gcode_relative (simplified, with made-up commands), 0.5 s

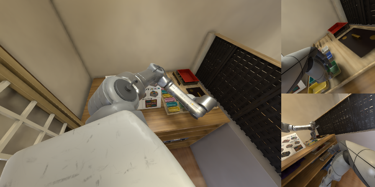R 139 -166 56, 0 85 -52, 99 8 14, 104, tips 9 -10 133, 25 112 135, 6 113 135, -11 113 131. L 604 304 72, 2 8 -100, -31 -95 -9, 14, tips 16 -36 134, 26 -66 135, 7 -66 135, -11 -43 71. Base. Head 64 48. Camera 86 71 695, 29 60 -75, 90 -43 0

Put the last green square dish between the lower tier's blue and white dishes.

T2 G91 G1 X-0.6 Y-1.9 Z-35.9 A-0.2 B-0.4 C0.5 S13.6
